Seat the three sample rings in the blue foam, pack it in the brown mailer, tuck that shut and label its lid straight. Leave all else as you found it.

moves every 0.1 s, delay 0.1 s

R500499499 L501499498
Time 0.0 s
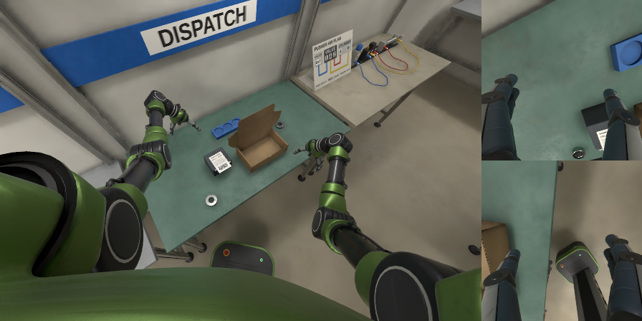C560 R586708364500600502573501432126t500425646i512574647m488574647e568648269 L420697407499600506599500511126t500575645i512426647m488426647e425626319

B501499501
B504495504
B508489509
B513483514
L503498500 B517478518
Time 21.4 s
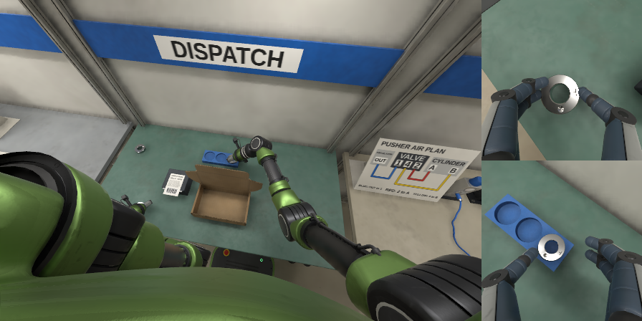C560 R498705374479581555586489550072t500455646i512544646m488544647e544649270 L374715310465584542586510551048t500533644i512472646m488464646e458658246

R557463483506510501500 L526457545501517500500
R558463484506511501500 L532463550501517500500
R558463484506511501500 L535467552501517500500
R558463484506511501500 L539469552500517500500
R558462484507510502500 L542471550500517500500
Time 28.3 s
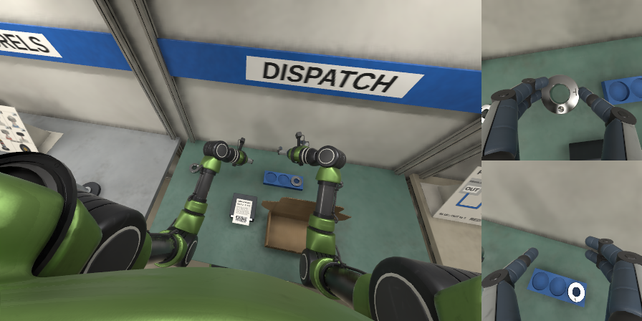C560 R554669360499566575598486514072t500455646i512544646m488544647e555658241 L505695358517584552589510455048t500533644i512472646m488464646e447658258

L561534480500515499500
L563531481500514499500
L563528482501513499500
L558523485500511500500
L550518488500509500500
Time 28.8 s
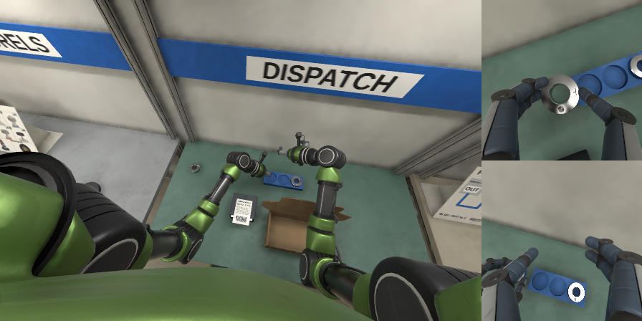C560 R554669360499566575598486514072t500455646i512544646m488544647e555658241 L530708350527583548579510439048t500533644i512472646m488464646e453657263

L533510492
L517504495500503499500
hold
hold
hold
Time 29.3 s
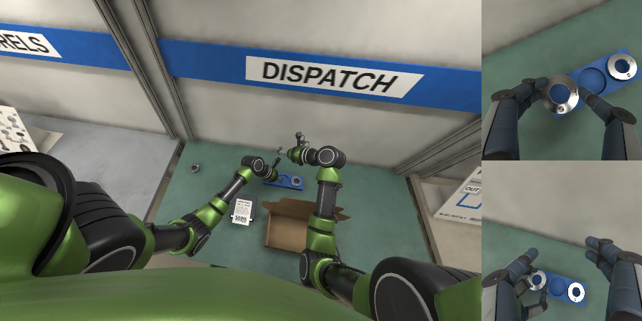C560 R554669360499566575598486514072t500455646i512544646m488544647e555658240 L539711349529583547575510435048t500533644i512472646m488464646e456657266

L499499499
hold
hold
hold
L500506498
L501514497
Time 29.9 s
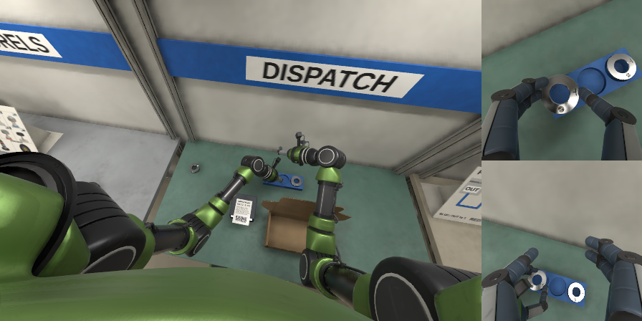C560 R554669360499566575598486514072t500455646i512544646m488544647e555658241 L539712349530583547575510435048t500533644i512472646m488464646e456657266

L501520496
L501520497
L500517498
L500514498t500477494i500517495m500525494
L500509499t500492499i500506499m500509499
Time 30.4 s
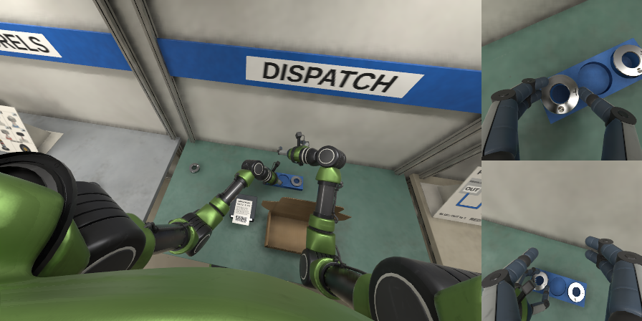C560 R554669360499566575598486514072t500455646i512544646m488544647e555658241 L539721348529583547575510435048t500533644i512472646m488464646e457656266

Lt500501500i500499500m500499500
L499500499t500502500i500497500m500498500
Lt500503500i500496500m500497500
Lt500504500i500495500m500496500
Lt500509501i500488500m500493500
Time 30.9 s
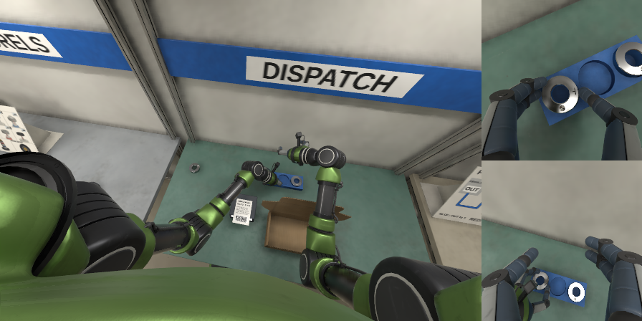C560 R554669360499566575598486514072t500455646i512544646m488544647e555658241 L540721348530583547575509435054t500535644i512469646m488460647e457656267

Lt500511501m500497500
Lt500511501m500499500
Lm500502500
Lt500501500
Lt500497500m500501500
hold
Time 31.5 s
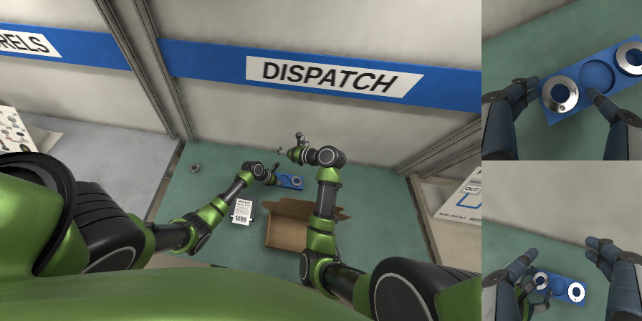C560 R554669360499566575598486514072t500455646i512544646m488544647e555658241 L539721348530583547575510435069t500544645i512458646m488458647e457656267

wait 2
Lt500499500
hold
R508499498500502500500 L500493499t500501500i500498500m500498500
R522499496500505500500 L500481499
R540499494500509500500 L492471500500499500500i500498500
R555499493500513500500 L479466502500497500500t500501500
R560499492500514500500 L461471505500494500500t500502500i500498500m500499500
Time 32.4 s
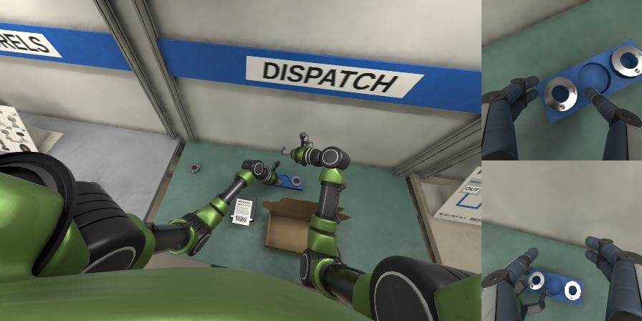C560 R562669359503567575599486508072t500455646i512544646m488544647e556658240 L539715348529583547576509435071t500544645i512457646m488456647e455657265

R556499493500513500500 L446478508500492499500
R542499494500510499500 L436486511500490499500t500502500i500498500m500498500
L432491512500490499500
R509499498 L430495512500489500500t500502500i500498500m500498500
L430497512500490500500
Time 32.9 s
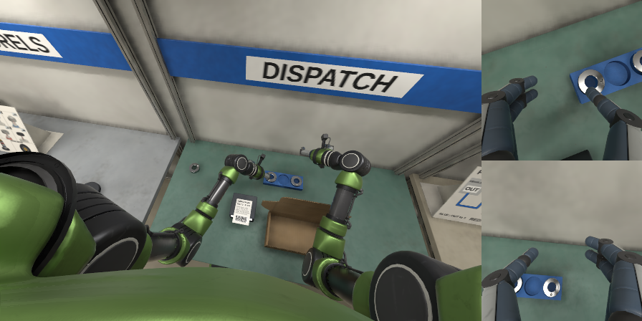C560 R580669357514567573599486494072t500455646i512544646m488544647e557658240 L516708352525583549583508445075t500547645i512455646m488455647e447658257

L430499512500490501500t500502500i500498500m500498500
L430500511500490501500i500498500m500498500
L430500511500490501500t500502500i500497500m500497500
L429501511500490501500m500498500
L429502510500490501500t500502500i500498500m500498500
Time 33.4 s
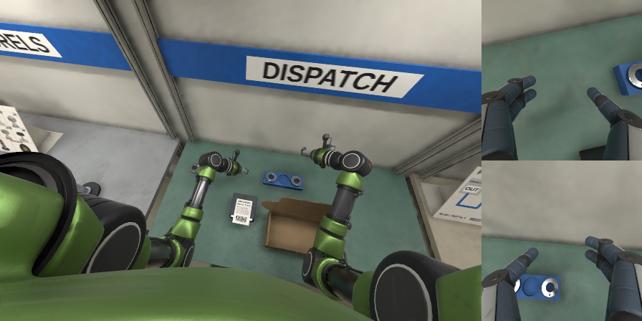C560 R581669357515567573599486493072t500455646i512544646m488544647e557658240 L487707358518583552590508456080t500549645i512452646m488452647e444659251

L429503510501490501500t500502500
L430503510501490501500t500502500i500498500m500498500
L430503509501490501500
L430503508501490501500
L429504507501490501500
